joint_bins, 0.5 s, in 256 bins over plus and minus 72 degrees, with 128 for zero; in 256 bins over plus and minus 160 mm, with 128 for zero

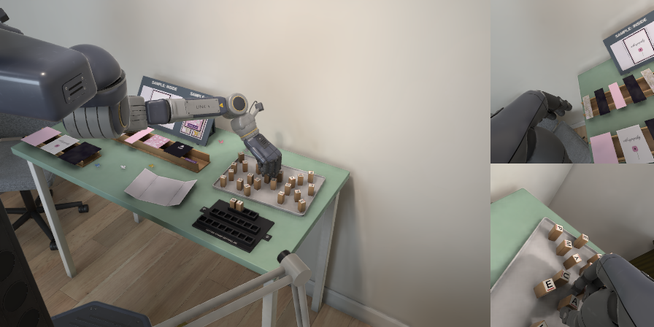R joints -18 61 85 59 -98 -66 74, 516 -437 33, 0 0 -100, -27 -96 0, 3, tips 15 35 124, 16 62 125, 7 44 72, -10 41 64, -21 40 58. L joints 70 72 -52 111 66 -98 24, 455 330 321, 0 0 -100, -100 0 0, 96, tips 15 12 123, 21 -106 124, 4 -106 125, -13 -107 122, -28 -104 102. Torso joints 499. Base. Camera -504 -684 801, 78 25 -57, 30 -95 0

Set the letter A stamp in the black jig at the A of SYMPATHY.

118 133 132 151 132 133 103 0 128 128 128 128 128 128 128 128 124 128 128 125 128 128 125 128 128 128 128 128 128 128 255 128 128 128 128 128 128 128 128 128 128 128 128 128 128 128 128 128 128 128
